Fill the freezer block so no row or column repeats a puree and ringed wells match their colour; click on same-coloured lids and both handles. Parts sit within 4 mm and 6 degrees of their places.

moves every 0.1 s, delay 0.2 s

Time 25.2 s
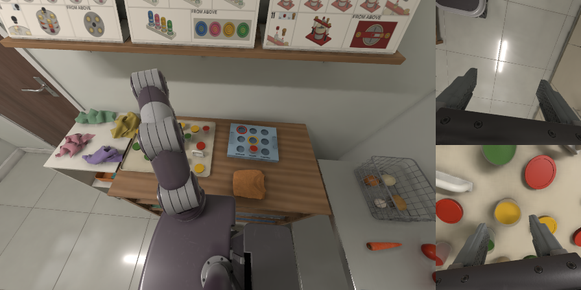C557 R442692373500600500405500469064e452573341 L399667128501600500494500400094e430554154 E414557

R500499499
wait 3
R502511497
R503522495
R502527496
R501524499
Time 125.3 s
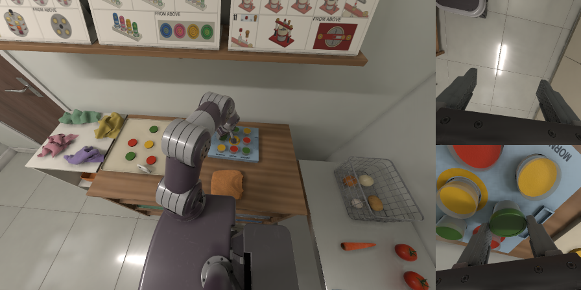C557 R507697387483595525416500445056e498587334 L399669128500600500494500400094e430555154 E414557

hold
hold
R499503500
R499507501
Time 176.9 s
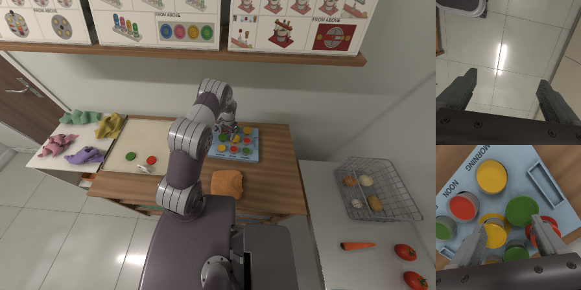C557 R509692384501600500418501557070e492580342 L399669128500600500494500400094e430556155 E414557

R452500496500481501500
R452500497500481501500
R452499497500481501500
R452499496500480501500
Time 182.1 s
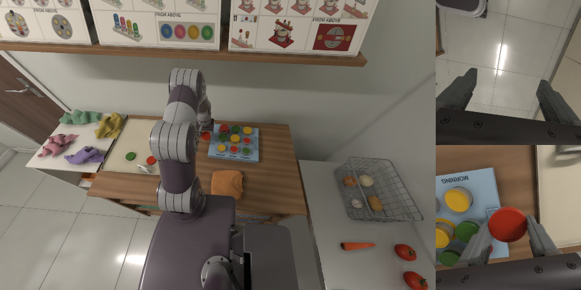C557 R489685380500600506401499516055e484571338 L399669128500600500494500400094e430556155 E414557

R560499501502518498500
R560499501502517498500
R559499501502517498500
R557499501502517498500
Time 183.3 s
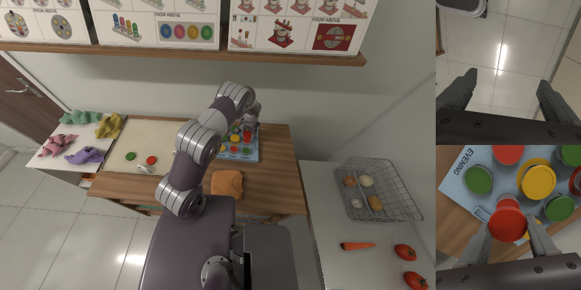C557 R544686382509599511426500567055e510580335 L398669128500600500494500400094e430556154 E414557

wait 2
R499499499
hold
R499499500
R499499500
hold
R499502499
R499514499
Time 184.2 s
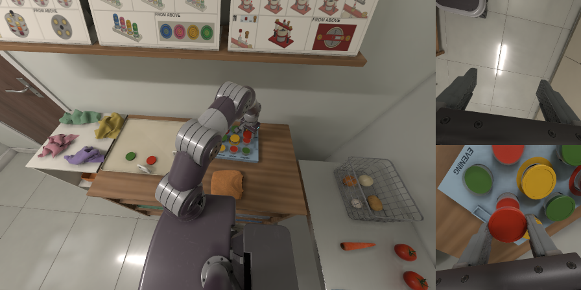C557 R544686382510599511426500567055e510580335 L398669128500600500494500400094e430556154 E414557

R499527500
R499527500500500500500
R500519500
R500511499
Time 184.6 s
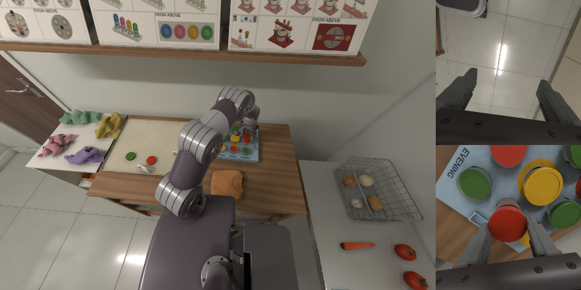C557 R544693382509599510426500567055e511584337 L399669128500600500494500400094e430556155 E414557

R500506500
R501503502
R503501503499500501500
R502502502494500505500
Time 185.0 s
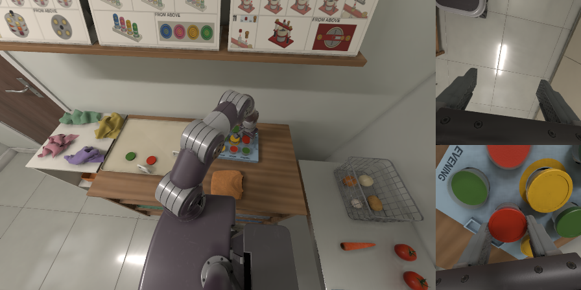C557 R544698382510599510426500567055e512589338 L399669128500600500494500400094e430556155 E414557

R501504501490500509500
R500504500492500507500
R499501499497500503500
R499499499
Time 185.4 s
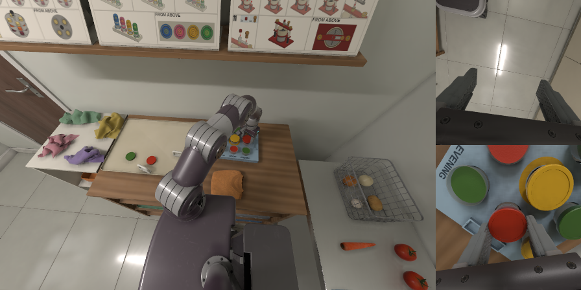C557 R545699383501600501426500567055e514594340 L398669128500600500494500400094e430556154 E414557

hold
hold
R499504499
R498508499
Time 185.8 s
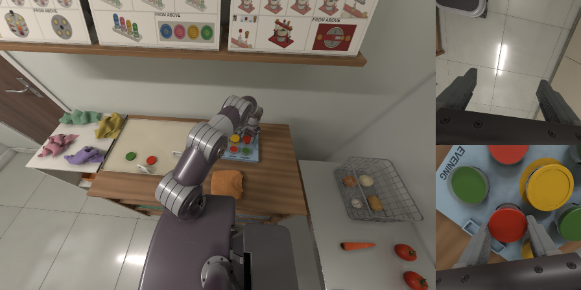C557 R545700383500600500426500567055e515596341 L399669128500600500494500400094e430556155 E414557

R498509498
R498512498
hold
R499510498
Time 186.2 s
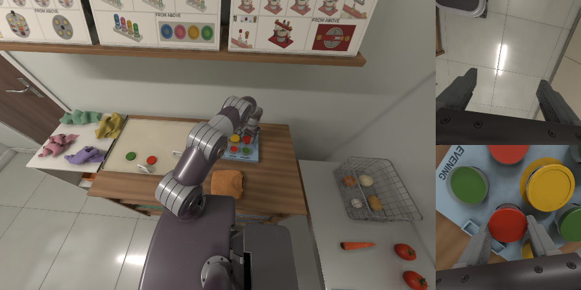C557 R545700384500600501426500567055e515597342 L399670128500600501494501400094e430556155 E414557

R499505498
R499500498
hold
R499499499
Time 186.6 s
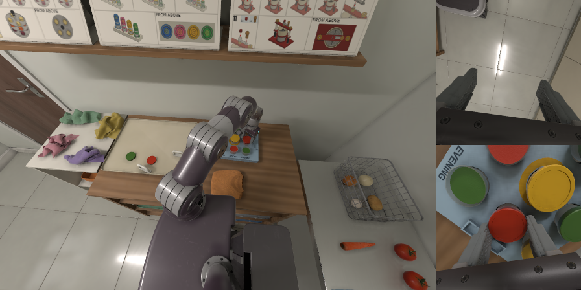C557 R545700383500600500426500567055e515596341 L399669128500600500494500400094e430556155 E414557

hold
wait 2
R499499499500500500510
R499499499500500500506
hold
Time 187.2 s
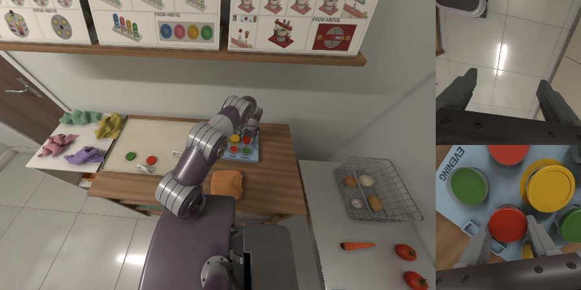C557 R545700382500600500426500567055e515596341 L398669128500600500494500400094e430556154 E414557

hold
R497493499500499500500
R493481499500498500500
R480476497500495500500
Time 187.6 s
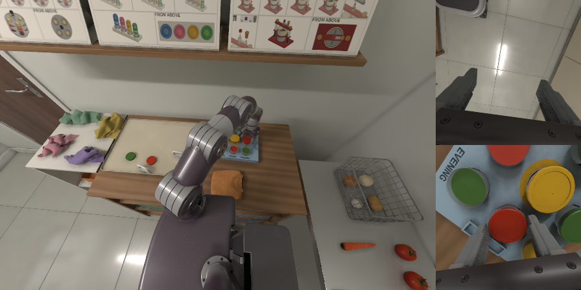C557 R544700382500600500426500567061e515596340 L398669128500600500494500400094e430556155 E414557

R461482495500490500500
R448490493500486500510
R444495493500485500500
R443498493500485500500
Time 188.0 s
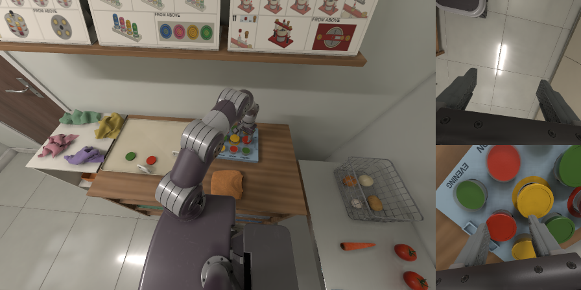C557 R533692381500600500419500558061e506584340 L398669128500600500494500400094e430556155 E414557

R443500492499485501500
R444500492499484501500
R444500493500484501500e468492499
R444500493500485501500e467493498
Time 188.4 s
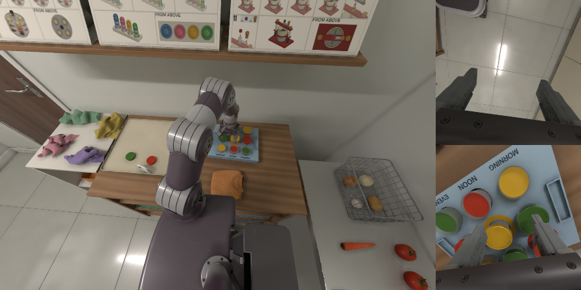C557 R510692378501600500408501539071e493577340 L399669128500600500494500400094e430556155 E414557

R443499492499485501500e467494499
R443499492500484501500e466494499
R444500493500484501500e466496499
R444500492500485501500e466497498
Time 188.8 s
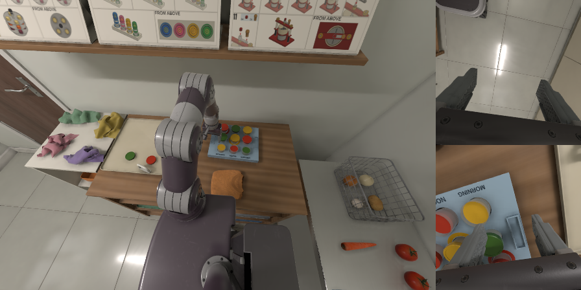C557 R489691376501600500402501520071e483574339 L399668128500600500494500400094e431555155 E414557

R444499492500485501500e466499497
R444500492499485501500e466500496
R444500493499485501500e466501496
R443500493500484501500e466502495
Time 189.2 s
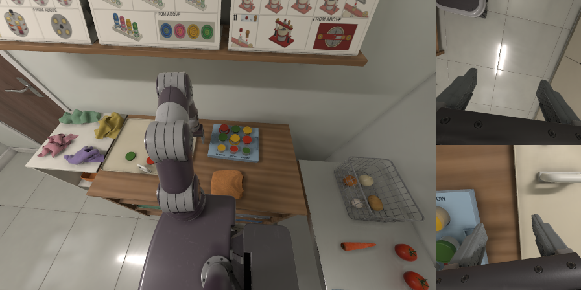C557 R463691372501600500400501495071e464573338 L399669128501600500494500400094e431556155 E414557

R443500492500484501500e466503494
R444500492500485501500e467504493
R444499493500485501500e468505493
R444499492500485501500e468508492
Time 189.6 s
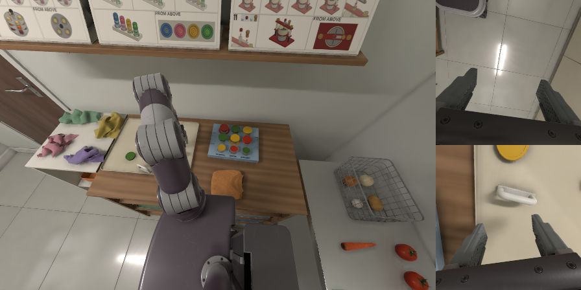C557 R442691369501600500403501475071e453574336 L399669128501600500494500400094e431555155 E414557

R444499493500485501500e470510491 Le501500501
R444500492500484501500
R444499492500484501500
R444499492500485501500
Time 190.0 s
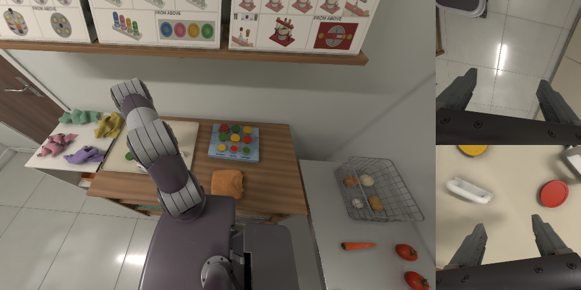C557 R416690366501600500412501452071e436577331 L399668128501600500494500400094e431555155 E414557

R444499493499485501500
R445499493499484502500
R445499493500484502500
R448501492501486501500
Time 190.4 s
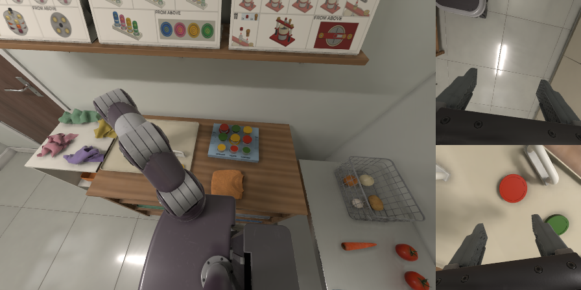C557 R393690363501600500425501434071e424584328 L399668128501600500494500400094e431555155 E414557

R454503493500488501500
R465506495500490501500
R478509497500494501500
R489508499500497501500
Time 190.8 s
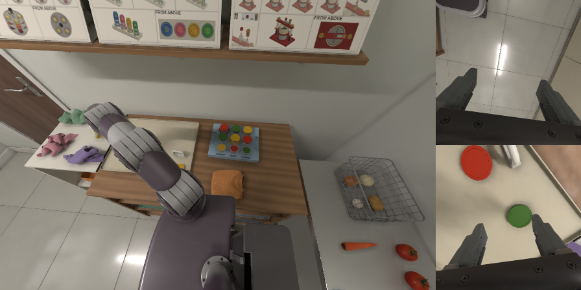C557 R374691361501600500438501421071e416592325 L399668128501600500494500400094e432555155 E414557

R497504500
hold
hold
hold
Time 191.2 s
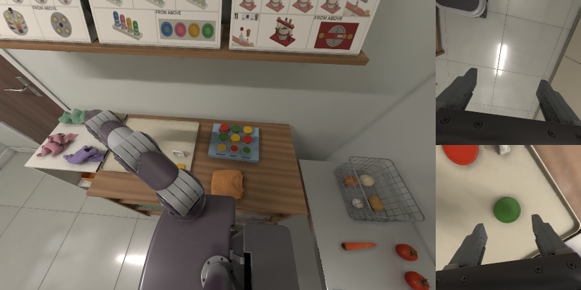C557 R368694360501600500443500418071e413598325 L399668128501600500494500400094e432555155 E414557

hold
hold
R502499500
hold
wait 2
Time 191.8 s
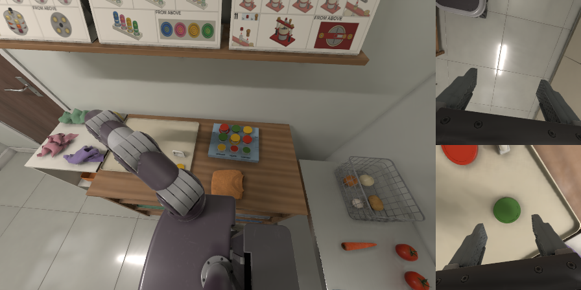C557 R368694360500600500443500418071e413598325 L399668128501600500494500400094e432555155 E414557

R500515501
R500530501
R500537501
R500532501
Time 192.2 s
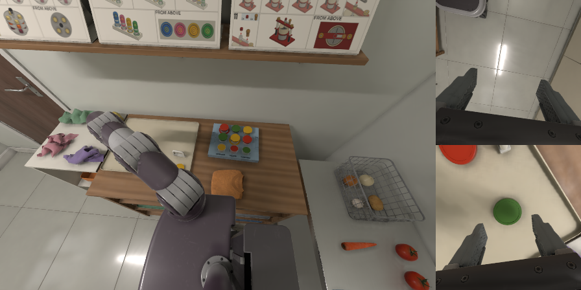C557 R368699361500600500443500418071e413600325 L399668128500600500494500400094e431555155 E414557

R501521500
R501510500
hold
hold
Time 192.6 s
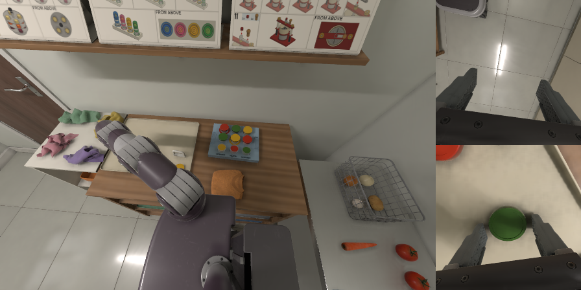C557 R368710361501600499443500418071e412612326 L399668128501600500494500400094e432555155 E414557

R501499499501500500473
hold
R501498500
hold
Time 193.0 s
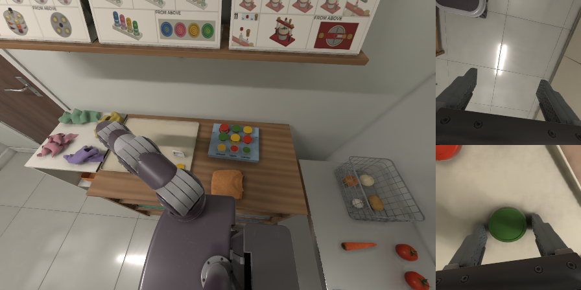C557 R368711361500600500443501418058e412613326 L399668128501600500494500400094e432555155 E414557

hold
hold
R501484499
R503468499
R513457500500503501500
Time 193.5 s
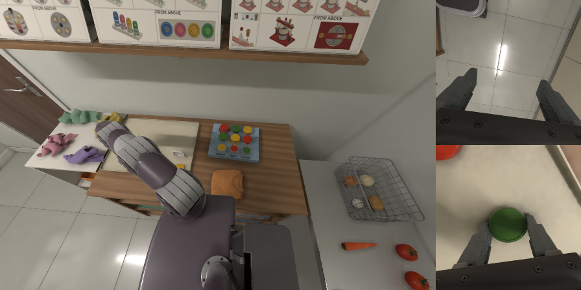C557 R368711361500600500443501418055e412612326 L399668128501600500494500400094e432555155 E414557

R525454500500507501500
R538460500499510500500
R548470500499513500500
R553479501500515500500
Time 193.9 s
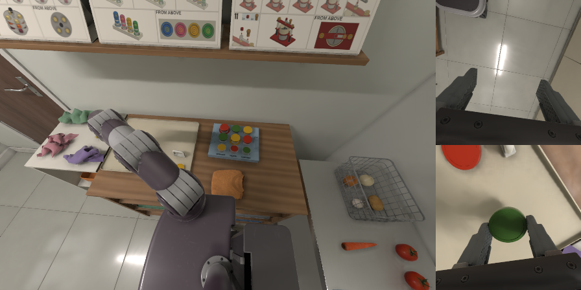C557 R373695361498600502439500421055e416594325 L399668128501600500494500400094e432555155 E414557

R556486501500515500500
R557492500500516499500
R558495501501516499500
R558497501501516500500
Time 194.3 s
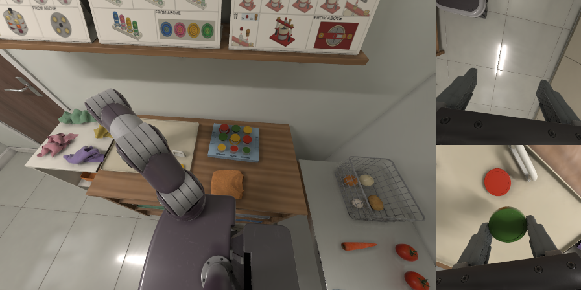C557 R396685361497600502423499437055e431575326 L399668128501600500494500400094e431555155 E414557

R559498501501516500500
R559499501501516500500
R559500501501516499500
R559500500501516499500
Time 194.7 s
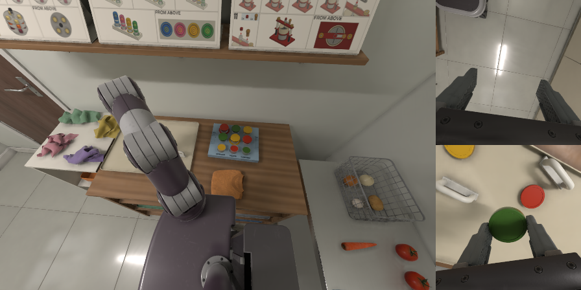C557 R420684362497600504410499457055e444568327 L399668128501600500494500400094e431555155 E414557

R559500501501516500500
R559499501501517500500
R559499501501517499500
R560500500501516499500
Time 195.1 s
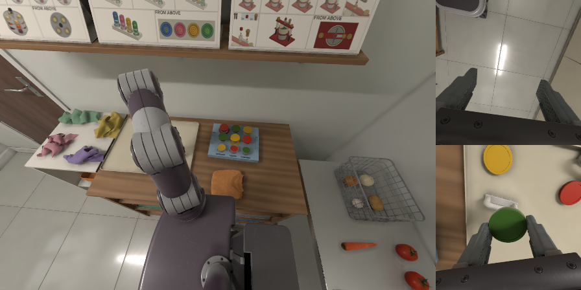C557 R441684362497600506403499476055e454565328 L399668128501600500494500400094e431555155 E414557

R560500501502516499500
R559500501501516498500
R559499501501516498500
R560499500501516499500
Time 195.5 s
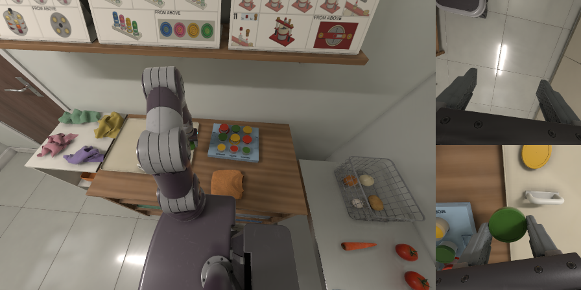C557 R465684362498600508400498499055e469564329 L399668128501600500494500400094e431555155 E414557

R560499500501516499500
R560500500501517498500
R559500500502517498500
R559500500501516498500
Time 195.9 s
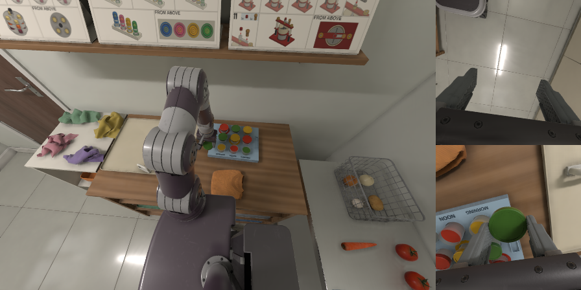C557 R490684363501600510403499522055e483564328 L399668128500600500494500400094e431555155 E414557

R559499500501516498500
R559499500501516498500
R558499500501516498500
R553499500501515498500
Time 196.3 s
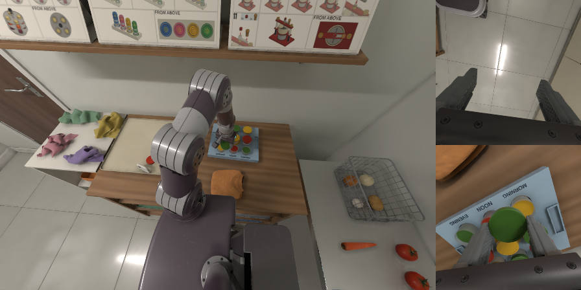C557 R514684363504599511411499545055e496566327 L399668128500600500494500400094e431555155 E414557

R545499500501513498500
R534499500501509499500
R522499499500506499500
R511499500
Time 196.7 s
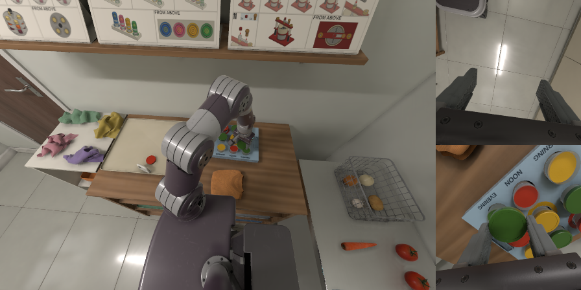C557 R537684364508599511423499564055e509570326 L398668128500600500494500400094e430555155 E414557

R503499500
hold
hold
hold
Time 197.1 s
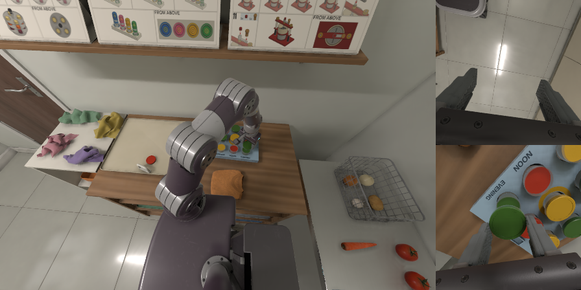C557 R542684364510599511426500567055e510571326 L398668128500600500494500400094e431555155 E414557

hold
R498500500
hold
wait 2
R499511499502500499500
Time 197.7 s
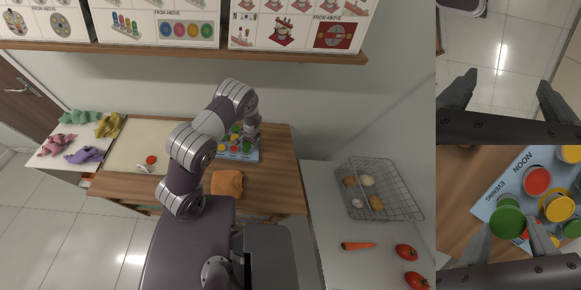C557 R541684364510599510426500567055e510571326 L398668128500600500494500400094e431555155 E414557

R498522499502500498500
R498523499
R498518500501500499500
R500511500
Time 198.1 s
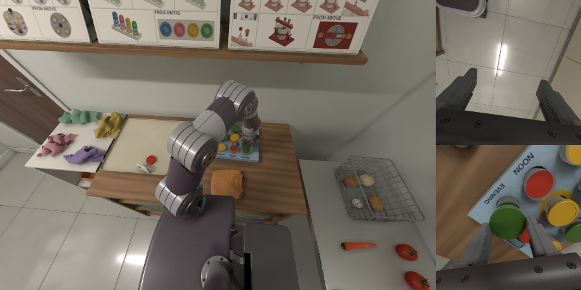C557 R541690363511599512426500567055e511576328 L399668128500600500494500400094e431555155 E414557

R501506500
R502502502
R503501504499500501500
R502503503494500505500
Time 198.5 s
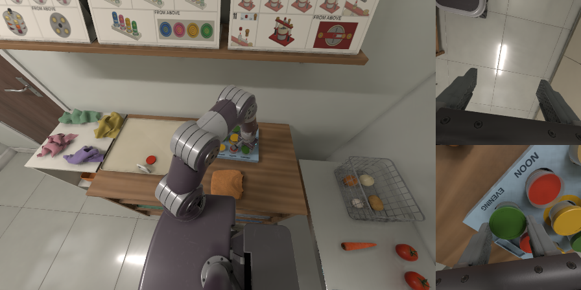C557 R541695364511599513426500567055e512578329 L398668128500600500494500400094e431555155 E414557

R501504501490500509500
R500503500492500507500
hold
hold
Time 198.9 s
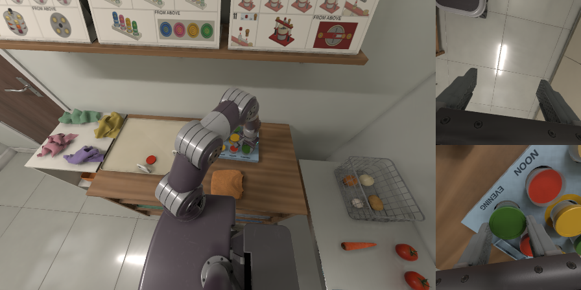C557 R542696365504600505426500567055e514582331 L399668128500600500494500400094e431555155 E414557

R499499500
R499500500
R499504499
R499508499
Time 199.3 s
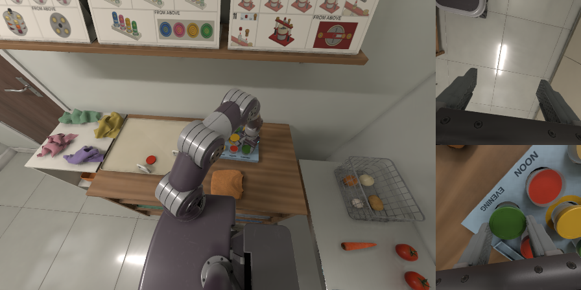C557 R542696365502600502426500567055e515583332 L399668128500600500494500400094e431555155 E414557

R498509499
R498511498
hold
R498510499
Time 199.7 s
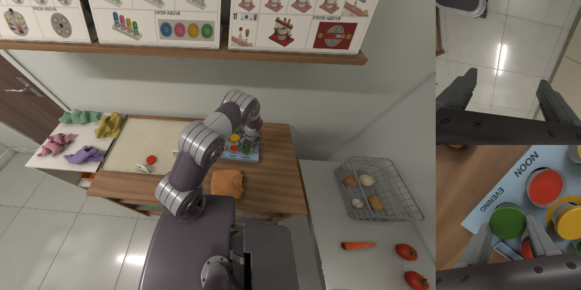C557 R542697365502600502425500567055e515584333 L399668128500600501494501400094e431555156 E414557

R498505499
R498501499
R498500499
hold
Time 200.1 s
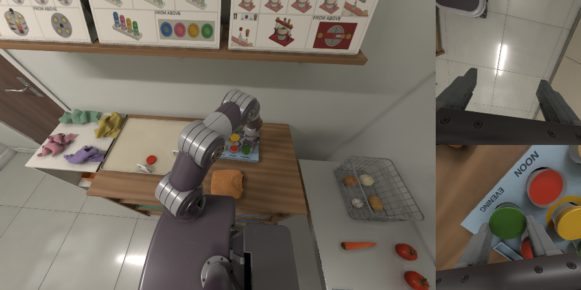C557 R542697365503600503425500567055e515583333 L399668128500600501494501400094e431555156 E414557

hold
R499500499500500500510
R499500499499500500507
hold
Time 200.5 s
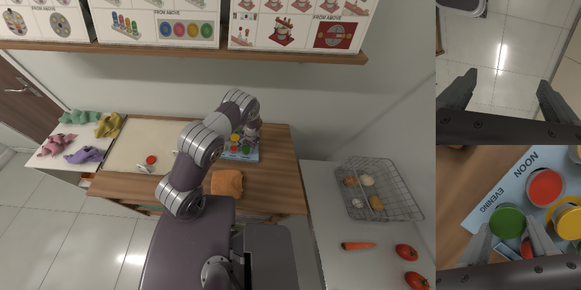C557 R541697365502600502426500567055e515583332 L398668128500600500494500400094e431555155 E414557

hold
R499497499
R493488498501498500500
R484480496500494500500
